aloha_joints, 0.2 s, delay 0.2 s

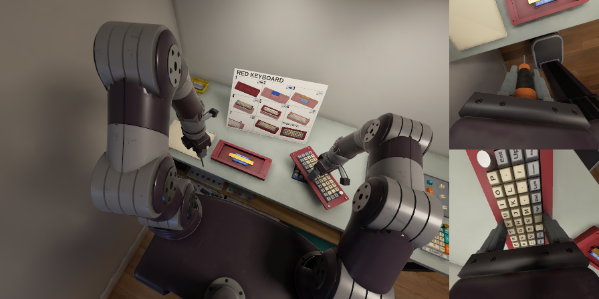R joints 2 54 28 77 -1 22 -48, 482 -206 941, -1 -1 -100, -73 68 0, 74. L joints 16 -5 44 120 0 21 138, 295 257 1115, 0 0 -100, -44 -90 0, 30. Torso joints 896. Base. Head 24 60. Camera 4 27 1755, 45 20 -87, 41 -91 0
[0.285, -0.084, 0.760, 2.100, 0.003, 0.364, 2.401, 0.32, 0.037, 0.934, 0.480, 1.349, -0.017, 0.384, -0.843, 0.79, 0.896, 0.000, 0.000, 0.000, 0.420, 1.050]

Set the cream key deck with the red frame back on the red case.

[0.285, -0.085, 0.760, 2.101, 0.005, 0.364, 2.399, 0.00, -0.106, 0.884, 0.522, 1.416, -0.001, 0.328, -0.849, 0.68, 0.896, 0.000, 0.000, 0.000, 0.419, 1.050]
